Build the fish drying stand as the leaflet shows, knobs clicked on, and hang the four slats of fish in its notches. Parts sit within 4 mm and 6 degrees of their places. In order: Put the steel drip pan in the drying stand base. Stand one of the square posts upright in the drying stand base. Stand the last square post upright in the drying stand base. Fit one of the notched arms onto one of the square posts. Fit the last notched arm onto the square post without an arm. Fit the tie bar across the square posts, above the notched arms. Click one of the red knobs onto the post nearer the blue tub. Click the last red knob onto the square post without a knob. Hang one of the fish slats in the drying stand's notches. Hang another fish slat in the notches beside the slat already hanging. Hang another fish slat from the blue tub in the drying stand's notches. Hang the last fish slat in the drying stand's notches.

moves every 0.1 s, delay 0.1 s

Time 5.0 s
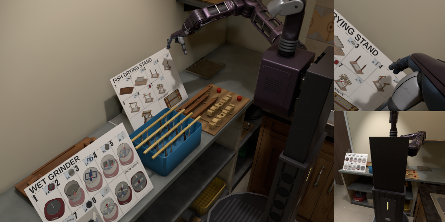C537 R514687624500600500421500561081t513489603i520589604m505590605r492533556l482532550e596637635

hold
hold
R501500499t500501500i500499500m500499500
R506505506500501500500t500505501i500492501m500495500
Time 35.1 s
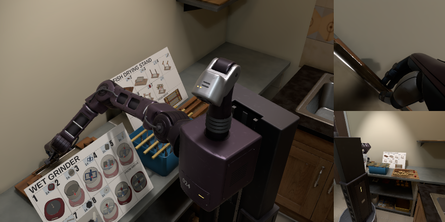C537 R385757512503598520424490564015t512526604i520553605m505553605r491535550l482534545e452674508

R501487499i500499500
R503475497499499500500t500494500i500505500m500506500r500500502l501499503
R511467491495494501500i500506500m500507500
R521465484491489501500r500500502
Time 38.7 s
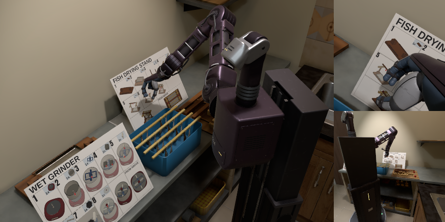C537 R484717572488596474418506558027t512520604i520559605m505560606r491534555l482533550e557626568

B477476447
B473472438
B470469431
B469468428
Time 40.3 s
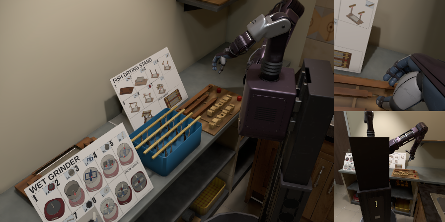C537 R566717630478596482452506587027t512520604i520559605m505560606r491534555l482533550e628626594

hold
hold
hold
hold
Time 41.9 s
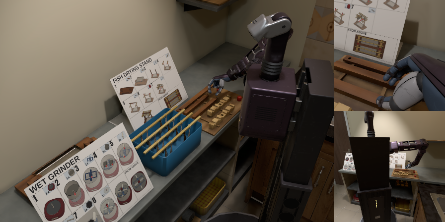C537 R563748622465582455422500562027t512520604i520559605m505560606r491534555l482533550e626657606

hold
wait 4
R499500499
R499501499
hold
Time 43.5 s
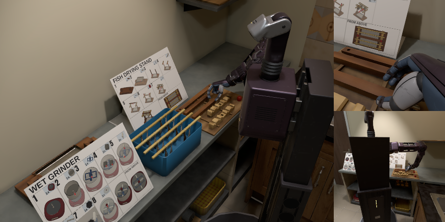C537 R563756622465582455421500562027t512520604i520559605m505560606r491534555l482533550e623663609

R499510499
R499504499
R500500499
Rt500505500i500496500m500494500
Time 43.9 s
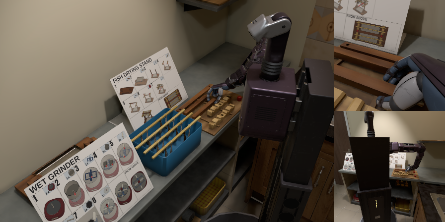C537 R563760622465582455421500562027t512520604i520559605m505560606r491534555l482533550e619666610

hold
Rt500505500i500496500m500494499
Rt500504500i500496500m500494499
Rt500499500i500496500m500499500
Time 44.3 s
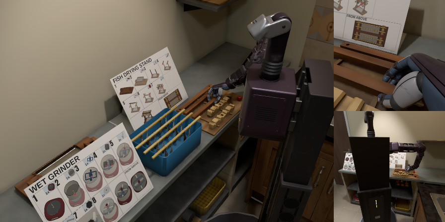C537 R563760622465582455421500562018t513524605i520554605m505554606r491534555l482533550e619666610

Ri500495500
Rt501508498i500498499m500497498
Rt501517495i499496498m500493497r500500498l500500498
R499499499t502521493i499494497m500492496l501500498
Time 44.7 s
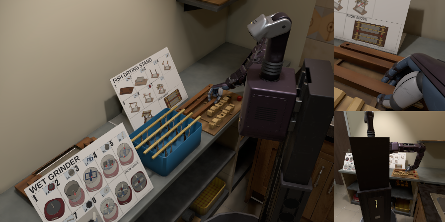C537 R563760622465582455421500562016t513524604i520553605m505553605r491534555l482533550e619666610

R499492499i499493498m500491497r500500497
R499483499t501518494l501501498
R499473499i499492498r500500498
R499468499m499491496r500500498l500500498
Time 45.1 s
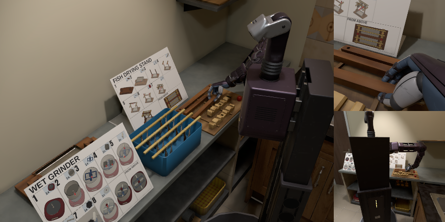C537 R563754622465582455421500562015t513525604i520553605m506553605r491534552l482533547e623662608

R499471499
R499478499r500500498l500500498
R499488499
Rt502517494i498492497r500501498l500501498
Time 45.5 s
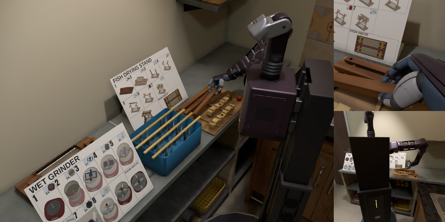C537 R563745622465582455421500562015t513525604i520553605m505553605r492533550l482533545e626655606

hold
hold
R495490493497504500500r500501499l500501499
R489480486493507500500
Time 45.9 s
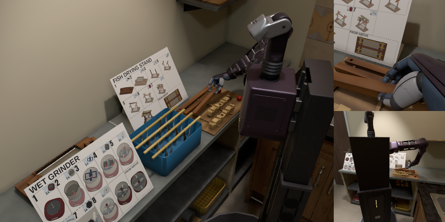C537 R562744622464582454422501563015t513525604i519553605m505552605r492535548l482534543e627654606

R483469479489511500500
R479463475487513499500
R477460473485514499500r500501499
R476462473485514500500
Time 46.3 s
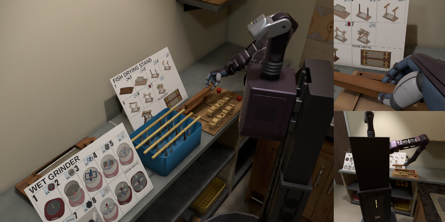C537 R555730612457574448434514574015t513525604i519553605m505552605r492535548l482535543e629645602

R474465474485514501500
R473465475485514501500
R473467476485514501500
R473468477485514501500
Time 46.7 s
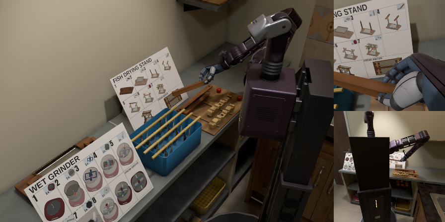C537 R544715602446562444450530581015t513525604i519553605m505552605r492536547l482535543e631640599

R472469477484514502500
R472471477484514502500
R472472478485513502500
R471473478485513502500
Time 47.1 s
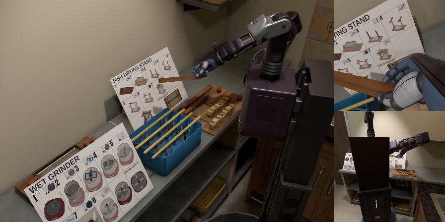C537 R534704594435550443464545582015t513525604i519553605m505552605r492536547l482535543e633644600

R471473478484513502500t500517494m500492497
R472475479484513503500
R472476480484513503500
R471477481484512503500
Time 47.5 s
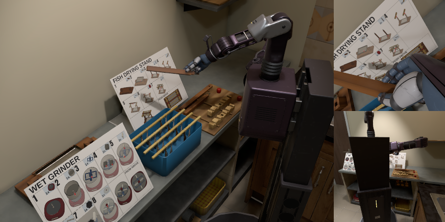C537 R521692585422534448478563574015t513525604i519553605m505552605r492536547l482535543e625654607

R471478482484512503500
R472479482484512504500
R473480481484513505500
R473481481484513505500
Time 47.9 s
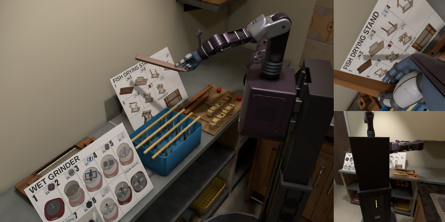C537 R510683579412519456486578561015t513525604i519553605m505552605r492536547l482535543e610662613

R473482482484512505500
R473484483484512506500
R474485483485513507500
R475486484485513508500
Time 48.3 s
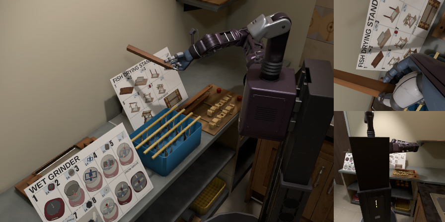C537 R499676572405504469489589545015t513525604i519553605m505552605r492536547l482535543e591669615

R476487484486512508500
R477489485486512509500
R477491485486513510500e462505492
R477492486486513510500e464499491
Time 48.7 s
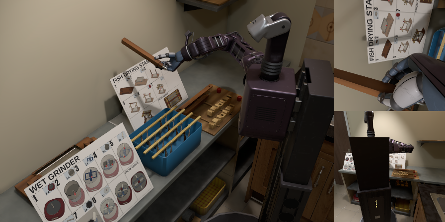C537 R490671568402490485485594530015t513525604i519553605m505552605r492536547l482535543e578673613

R478492486487512510500e467496491
R478493486487512510500e466490488
R478493486487512509500e469477489
R478494486486512508500
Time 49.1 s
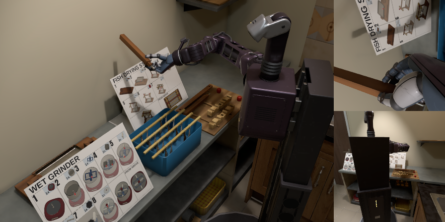C537 R481668563403475505476596515015t513525604i519553605m505553605r492536547l482535543e563671609

R478495486485511508500e473462485
R478497486484511507500e474457482
R478496487483511506500e476463481
R479498487483510505500e476475478
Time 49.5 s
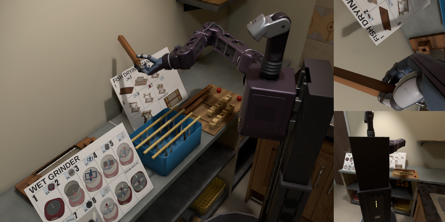C537 R470665558410468529466594497015t513525604i519553605m505553605r492536547l482535543e548654601

R479500487482509504500e478480478
R479501487481508504500e481483480
R479501487481507503500t499517495e483485480
R480502487481506503500e485487481
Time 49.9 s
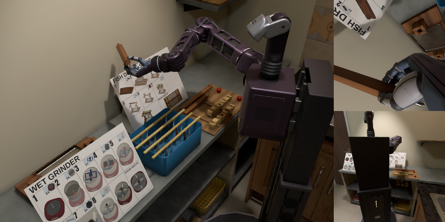C537 R462666555415472546460590480015t513525604i519553605m505553605r492536547l482535543e542648594

R480502487481506502500e486495484
R480504487481506502500e485503485
R480505487480506501500
R482506487480505501500
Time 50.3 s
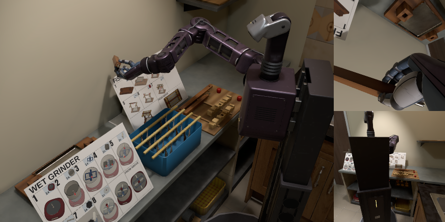C537 R453668550421487560454579458015t512525605i519553605m505553605r492536547l482535543e534647585

R482506488481505500500
R482508487481505500500
R482509487480505500500
R483510487481504500500
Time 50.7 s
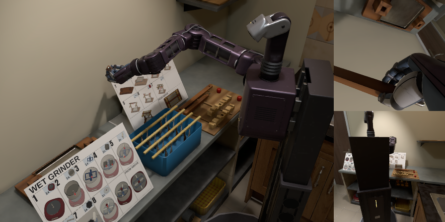C537 R445672546426505567451565442015t512525605i519553605m505553605r492536547l482535543e528652580

R483511487480504499500e491510489
R484512487480504499500
R484513486480504499500
R484513486481503498500
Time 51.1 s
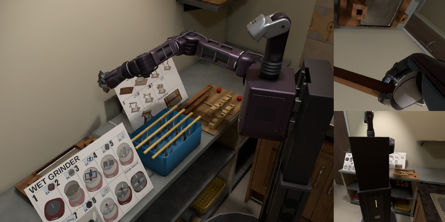C537 R438678541431525568448547429015t512525604i519553605m505553605r492536547l482535543e525657575

R484514487481503498500
R485514487480503498500t501517494i500493498m499491496
R485516487480504498500
R484518486480503497500
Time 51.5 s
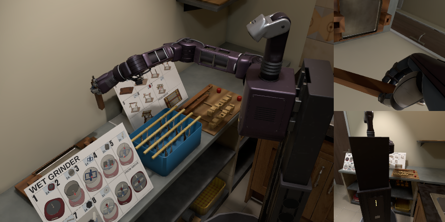C537 R432685536435546561445528421015t512525604i520553605m504553605r492536547l482535543e521663570

R484520486481503496500
R486520488482503496500
R492513491488502497500
R497505496
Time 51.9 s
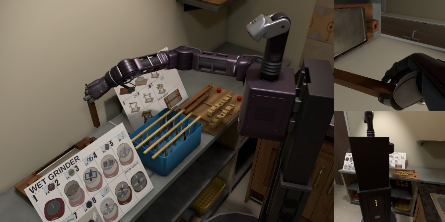C537 R426693531441563550443512419015t512525604i520553605m504553605r492536547l482535543e519668565

hold
hold
hold
hold
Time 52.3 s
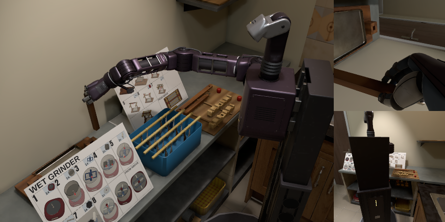C537 R426693531441563550443511419015t512525604i520553605m504553605r492536547l482535543e519668564

hold
R502498498t502517494
hold
hold
hold
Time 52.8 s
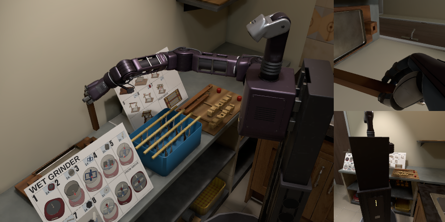C537 R426693531441563550443511419015t512525604i520553605m504553605r492536547l482535543e519668564

R495509494493501497500
R489520490486502495500
R490526490486502496500
R494524493491501498500e498510492
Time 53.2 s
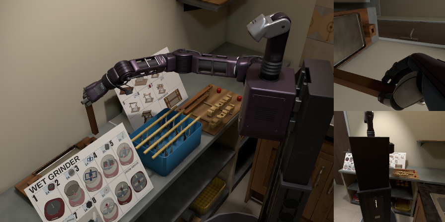C537 R424697529444570544442506418015t512525604i520553605m504553605r492536547l482535543e518670561

R498515497
hold
hold
hold
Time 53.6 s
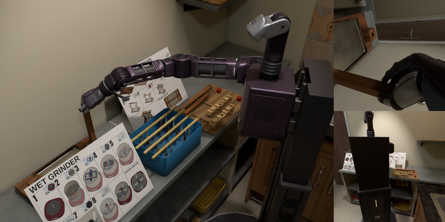C537 R422704527446574539442500419015t512525604i520553605m504553605r492536547l482535543e518673559

R503497497502500502500
R506494496504501504500
R508493495505501506500
R507493496505501506500
